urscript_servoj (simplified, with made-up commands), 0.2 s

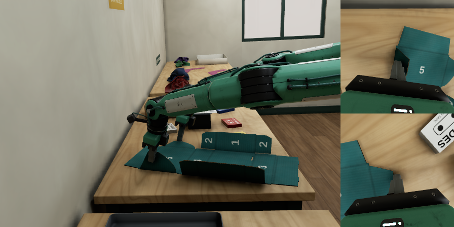R joints 79 14 -97 39 83 -61 29, 847 -187 814, 27 0 -96, -1 -100 0, 0. L joints 85 10 -109 38 104 -55 25, 853 122 848, 28 -17 -95, -4 -99 16, 0. Torso joints 629. Base. Camera 403 1151 1316, 33 -91 -26, -94 -33 -5
right: servoj([1.3751, 0.2382, -1.6922, 0.6783, 1.4416, -1.0711, 0.5128])
right: rq_move(255)
left: servoj([1.4809, 0.1737, -1.9019, 0.6605, 1.8234, -0.9589, 0.4429])
left: rq_move(255)
set_torso([0.629])
set_base([0.000, 0.000, 0.0000])

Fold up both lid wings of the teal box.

right: servoj([1.3704, 0.2281, -1.6901, 0.6659, 1.4439, -1.0682, 0.5088])
left: servoj([1.4549, 0.1609, -1.9165, 0.6220, 1.7983, -0.9585, 0.4374])
